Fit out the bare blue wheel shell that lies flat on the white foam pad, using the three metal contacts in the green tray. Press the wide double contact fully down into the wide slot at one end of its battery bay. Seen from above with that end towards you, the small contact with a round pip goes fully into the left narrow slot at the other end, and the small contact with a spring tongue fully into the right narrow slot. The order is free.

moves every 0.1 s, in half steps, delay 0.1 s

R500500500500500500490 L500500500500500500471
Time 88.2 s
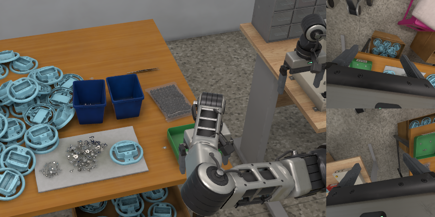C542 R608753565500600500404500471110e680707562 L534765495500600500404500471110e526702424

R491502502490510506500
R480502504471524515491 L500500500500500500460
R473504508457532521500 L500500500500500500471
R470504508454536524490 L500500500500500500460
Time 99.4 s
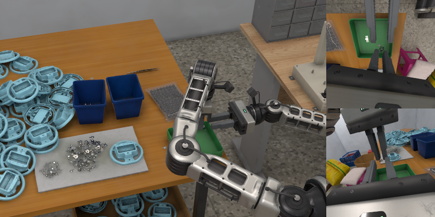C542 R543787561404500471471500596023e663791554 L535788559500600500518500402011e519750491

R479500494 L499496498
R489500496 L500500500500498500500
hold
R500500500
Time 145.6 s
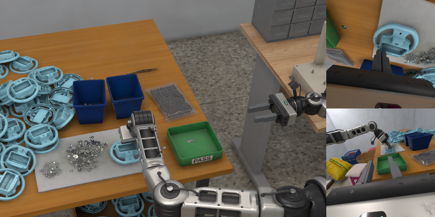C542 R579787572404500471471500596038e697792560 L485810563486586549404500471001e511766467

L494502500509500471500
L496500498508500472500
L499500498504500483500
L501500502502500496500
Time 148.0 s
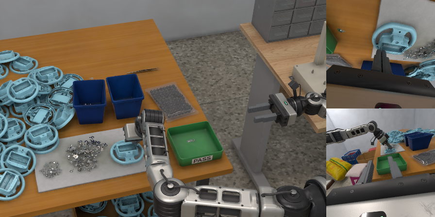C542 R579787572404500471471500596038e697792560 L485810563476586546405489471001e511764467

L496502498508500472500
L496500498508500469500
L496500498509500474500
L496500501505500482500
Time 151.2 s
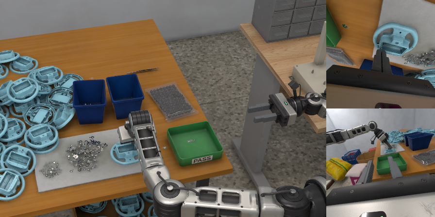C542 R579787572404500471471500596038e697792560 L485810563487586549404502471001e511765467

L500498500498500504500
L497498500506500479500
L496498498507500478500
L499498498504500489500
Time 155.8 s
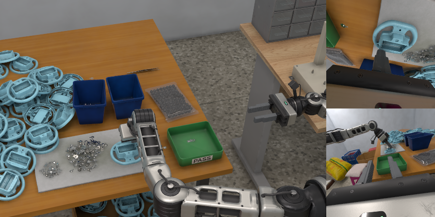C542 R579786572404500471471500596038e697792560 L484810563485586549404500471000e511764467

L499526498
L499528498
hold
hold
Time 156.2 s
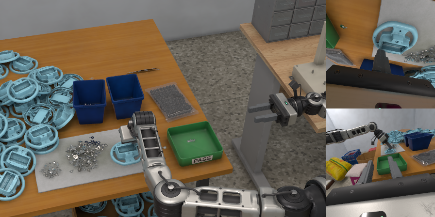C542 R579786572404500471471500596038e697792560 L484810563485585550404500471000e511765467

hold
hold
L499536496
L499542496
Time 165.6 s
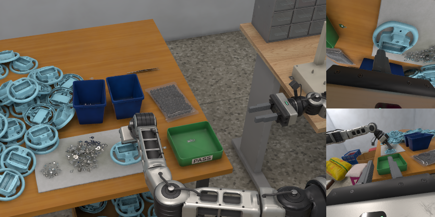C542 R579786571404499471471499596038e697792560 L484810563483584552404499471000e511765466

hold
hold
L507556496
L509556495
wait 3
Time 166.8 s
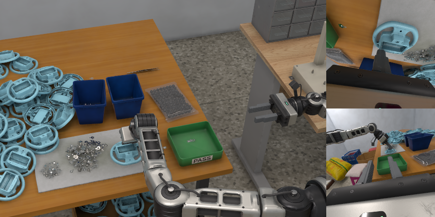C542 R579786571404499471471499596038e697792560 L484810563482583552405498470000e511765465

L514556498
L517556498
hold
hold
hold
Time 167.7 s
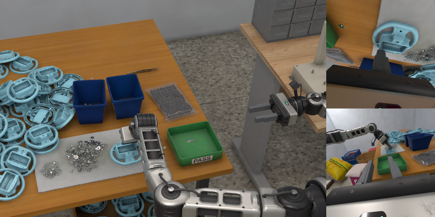C542 R579786572404499471471499596038e697792560 L484810563483584552404499471000e511765465

hold
hold
hold
L494556490
L492556491
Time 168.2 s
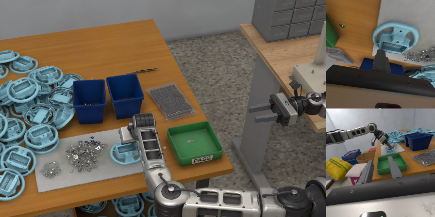C542 R579786572404499471471499596038e697792560 L484810563485584552404500471000e511765465

L491556489
hold
hold
hold
hold
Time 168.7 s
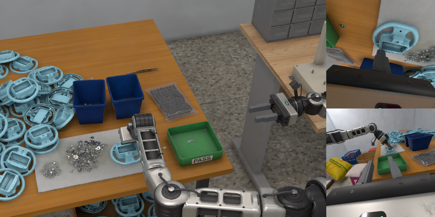C542 R579786572404499471471499596038e697792560 L484810563485584553404501471000e511765466

L488556489
hold
hold
L487556488
hold
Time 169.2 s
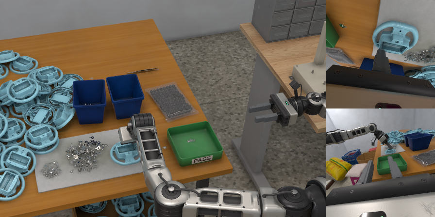C542 R579786572404499471471499596038e697792560 L484810563485584553404501472000e511765466

hold
hold
L491542492
L495528494
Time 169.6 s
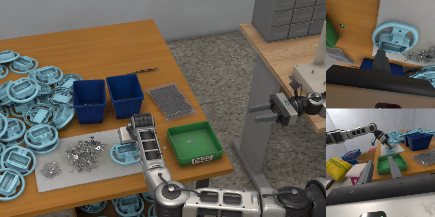C542 R579786572404499471471499596038e697792560 L484810563486584553404501472000e511766466

L497516497
L500502497
L502494499
L503486500
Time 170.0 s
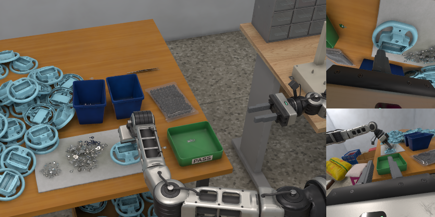C542 R579787572404500471471500596038e697792560 L484810563485586549404500471000e511765467

L501486502
hold
hold
hold
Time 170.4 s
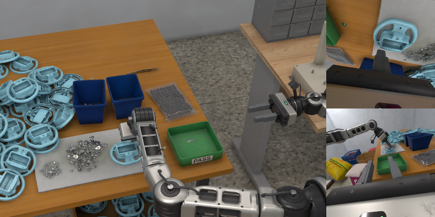C542 R579786572404500471471500596038e697792560 L484808563485586548404500471000e511765467

hold
hold
hold
hold
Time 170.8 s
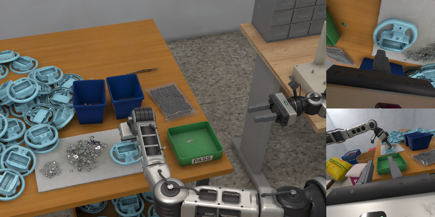C542 R579786572404500471471500596038e697792560 L484808563485586548404500471000e511765467

L499504498
L500512497
L500534497
L500552497
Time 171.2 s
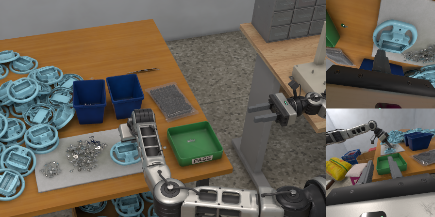C542 R579786572404500471471500596038e697792560 L484810563485586549404500471000e511765467

L500548494
L500548494
hold
hold
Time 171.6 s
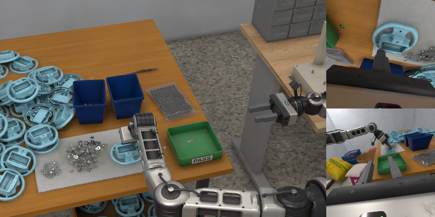C542 R579786572404499471471499596038e697792560 L484810563484584552404500471000e511766466

hold
L500524497
L500504497
L499494498
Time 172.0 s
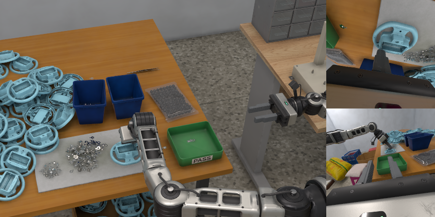C542 R579787572404500471471500596038e697792560 L484810563485586549404500471000e511766466

L499486498
L498486501
hold
L500498500
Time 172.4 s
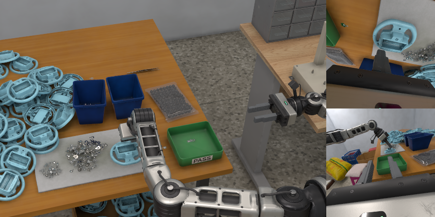C542 R579786572404500471471500596038e697792560 L484808563485586548404500471000e511765467

hold
hold
hold
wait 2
L500504500500500500510
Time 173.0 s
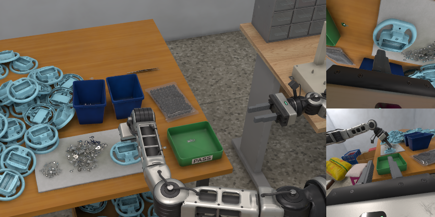C542 R579787572404500471471500596038e697792560 L484808563485586548404500471000e511765467

L502504499500498500513
L502504499
L503504500
hold
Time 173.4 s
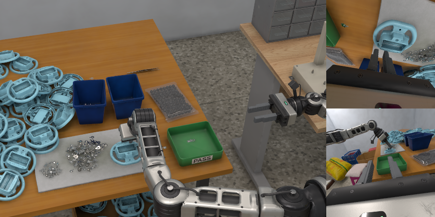C542 R579787572404500471471500596038e697792560 L484808563485586548405500470013e511765467

hold
hold
L500504500
L500510500
L500512500
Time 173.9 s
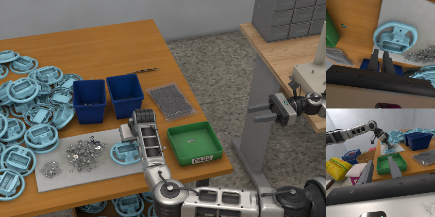C542 R579787572404500471471500596038e697792560 L485809563485586548405500470013e511765467

L500510500
L500506500
hold
hold
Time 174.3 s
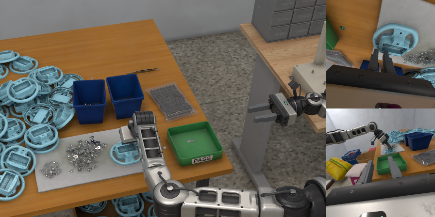C542 R579787572404500471471500596038e697792560 L485811563485586548405500470013e511766467

L500500500499500498487
hold
L500500500500500500500
hold
hold
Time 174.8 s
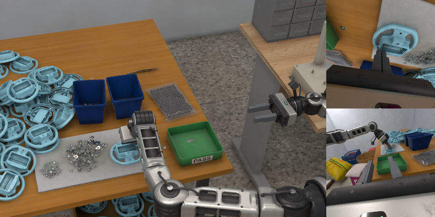C542 R579787572404500471471500596038e697792560 L485811563485587548405500470001e511766467

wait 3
L500504500
L500510500e500496497
L502514499e500498497
L500518497e498500501
hold
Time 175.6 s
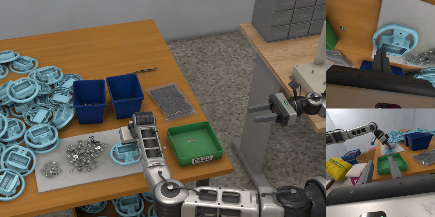C542 R579786572404500471471500596038e697792560 L485811563485586548405500470001e511765467

hold
hold
hold
hold
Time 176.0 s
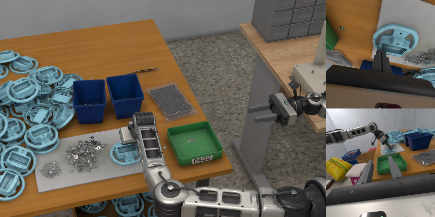C542 R579786572404500471471500596038e697792560 L485811563485586549405500470001e511765466

hold
hold
hold
hold
hold
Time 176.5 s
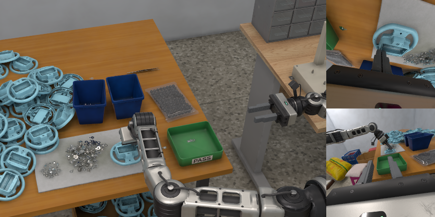C542 R579786572404500471471500596038e697792560 L485811563485586549405500470001e511765466

hold
L500520497
L500524497
L502528496
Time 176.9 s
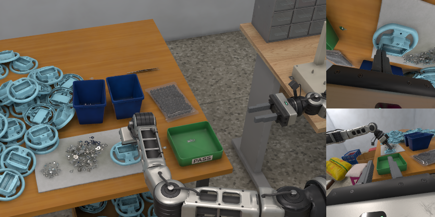C542 R579786572404500471471500596038e697792560 L485811563485586549405500470001e511765466

L502530496
hold
hold
hold
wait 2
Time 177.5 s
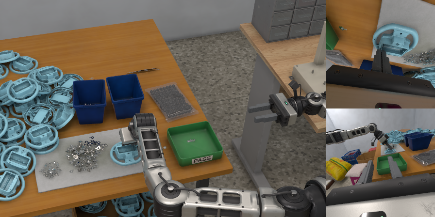C542 R579786572404500471471500596038e697792560 L485811563484585550405500470001e511765466

hold
hold
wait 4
L500524497
L502516499
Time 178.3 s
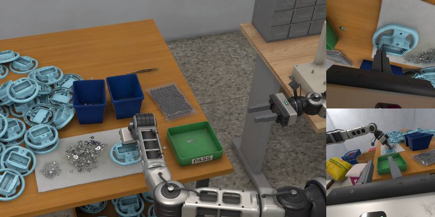C542 R579786572404500471471500596038e697792560 L485811563484585550405500470001e511765466

L500508500
L500500500
hold
L500500500
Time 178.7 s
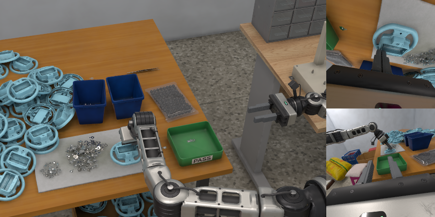C542 R579787572404500471471500596038e697792560 L485811563485586548405500470001e511765467

hold
hold
hold
hold
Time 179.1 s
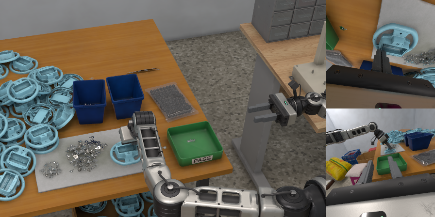C542 R579786572404500471471500596038e697792560 L485811563485587548405500470001e511765467

L500510500502500493500
L499516498504500483500
L496518495506500476500
L495516497508500472500
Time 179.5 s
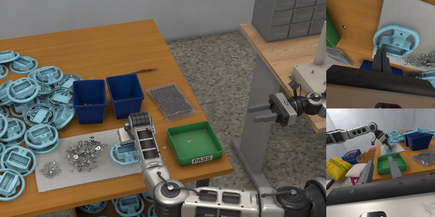C542 R579786572404500471471500596038e697792560 L485811563494586551405511471001e511766467

L495516497504500480500
hold
hold
hold
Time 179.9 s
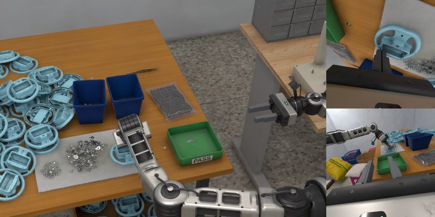C542 R579786572404500471471500596038e698792560 L484811563501584554406520471001e511766467

hold
hold
hold
hold
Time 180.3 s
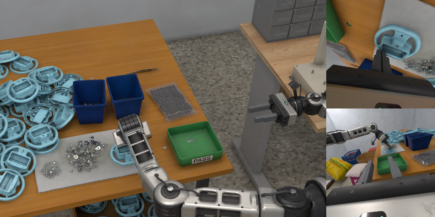C542 R579786572404500471471500596038e697792560 L484811563501584554406520471001e511766467

L500516497492498512500
L502516499488498526500
L504514499488500529500
L504514499490500525500
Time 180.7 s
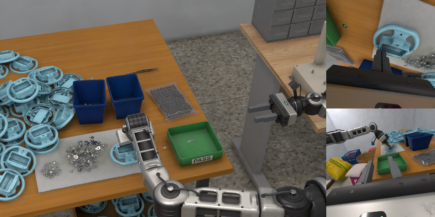C542 R579786572404500471471500596038e697792560 L484811563488586550405504470001e511766466

hold
L502516499496502498500
L500516497498502494500
hold
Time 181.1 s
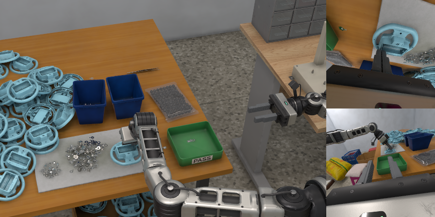C542 R579786572404500471471500596038e697792560 L485811563484586549405499470001e511765467

hold
hold
hold
hold
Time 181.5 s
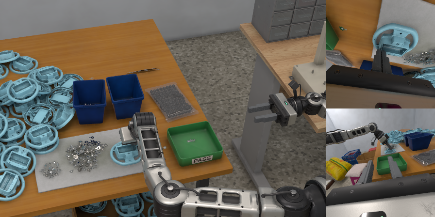C542 R579786572404500471471500596038e697792560 L485811563485586549405500470001e511765466

L500512497
L500508500
L500504500
L500500500
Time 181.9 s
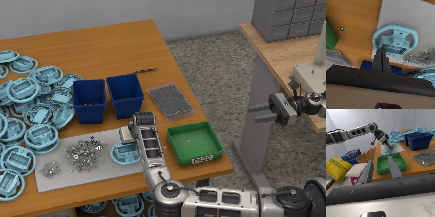C542 R579787572404500471471500596038e697792560 L485811563485586548405500470001e511765467

hold
L500500500
hold
hold
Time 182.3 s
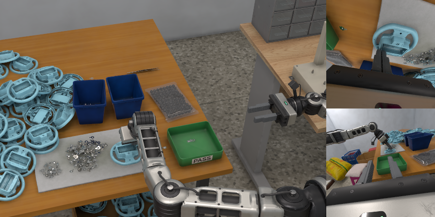C542 R579787572404500471471500596038e697792560 L485811563485586548405500470001e511765467

hold
hold
hold
hold
hold
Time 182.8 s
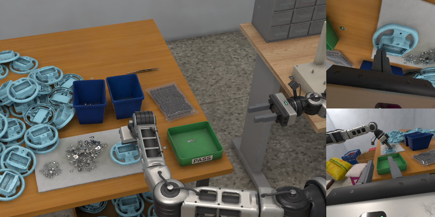C542 R579787572404500471471500596038e697792560 L485811563485587548405500470001e511765467

hold
hold
hold
hold
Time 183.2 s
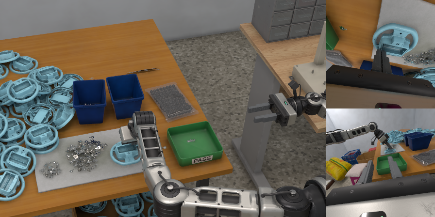C542 R579787572404500471471500596038e697792560 L485811563485587548405500470001e511765467

hold
hold
hold
hold
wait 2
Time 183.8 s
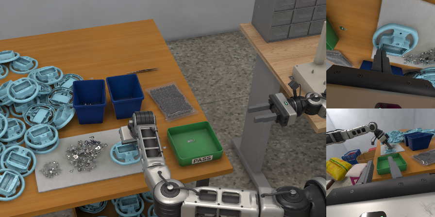C542 R579787572404500471471500596038e697792560 L485811563485587548405500470001e511765467

hold
hold
hold
hold
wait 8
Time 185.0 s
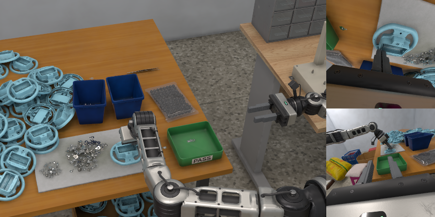C542 R579787572404500471471500596038e697792560 L485811563485587548405500470001e511765467

hold
hold
hold
hold
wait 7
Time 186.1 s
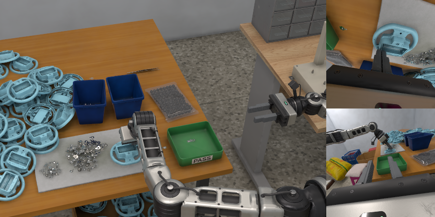C542 R579787572404500471471500596038e697792560 L485811563485587548405500470001e511765467

hold
hold
hold
hold
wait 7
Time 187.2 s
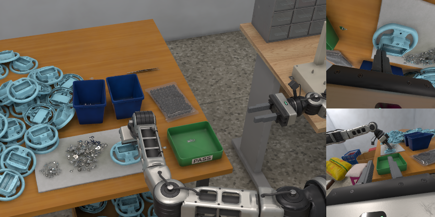C542 R579787572404500471471500596038e697792560 L485811563485587548405500470001e511765467

hold
L498504501486500496500
L498506504475500493500
L500506506481500493500
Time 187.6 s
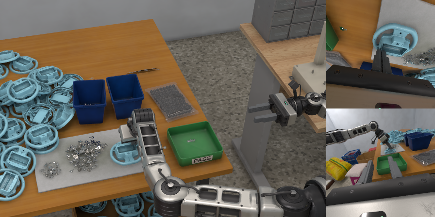C542 R579786572404500471471500596038e697792560 L484811563487590542405500470001e512765469

L500504500489500496500
L499504498
hold
hold
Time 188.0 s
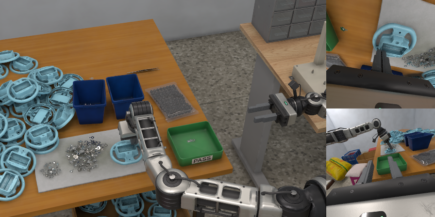C542 R579787572404500471471500596038e697792560 L484811564489593536404500470001e513765475

hold
hold
hold
hold
hold
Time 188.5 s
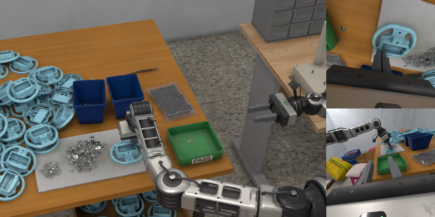C542 R579787572404500471471500596038e697792560 L484811564489593536404500470001e513765475

hold
L499504498515498505500
L499502496529498509500
L501500492536500511500
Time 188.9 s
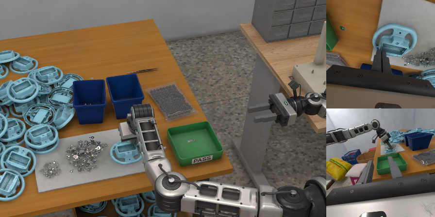C542 R579787572404500471471500596038e697792560 L484811563486590542405500470001e512765473

L502500496533500511500
L502502496521500506500
hold
hold
